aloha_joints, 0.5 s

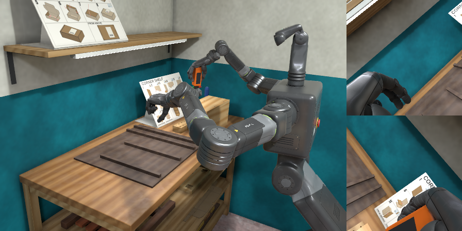R joints 81 44 -40 95 65 -91 15, 561 -246 320, 12 -1 -99, 93 36 11, 34, tips -3 21 121, 21 65 124, 6 74 125, -13 67 121, -28 68 109. L joints 86 77 -68 126 58 -52 44, 493 272 273, 41 -11 -90, -87 23 -43, 38, tips 15 -20 124, 24 -73 125, 6 -73 125, -10 -40 66, -21 -39 60. Torso joints 264. Base. Camera -141 1244 689, 46 -82 -34, -86 -50 3
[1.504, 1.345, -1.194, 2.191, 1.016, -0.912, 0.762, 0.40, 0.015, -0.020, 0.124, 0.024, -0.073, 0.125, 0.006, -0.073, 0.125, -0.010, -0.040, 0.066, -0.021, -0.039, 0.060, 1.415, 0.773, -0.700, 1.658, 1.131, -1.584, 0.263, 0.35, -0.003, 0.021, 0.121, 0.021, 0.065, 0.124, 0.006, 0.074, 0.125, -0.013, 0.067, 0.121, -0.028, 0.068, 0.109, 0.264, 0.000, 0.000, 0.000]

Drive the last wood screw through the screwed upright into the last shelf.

[1.506, 1.340, -1.193, 2.187, 1.018, -0.916, 0.760, 0.40, 0.015, -0.020, 0.124, 0.024, -0.074, 0.125, 0.006, -0.074, 0.125, -0.010, -0.040, 0.067, -0.021, -0.039, 0.060, 1.373, 0.781, -0.707, 1.665, 1.127, -1.565, 0.280, 0.20, 0.016, 0.048, 0.116, 0.020, 0.057, 0.122, 0.005, 0.064, 0.123, -0.012, 0.064, 0.121, -0.028, 0.068, 0.109, 0.263, 0.000, 0.000, 0.000]
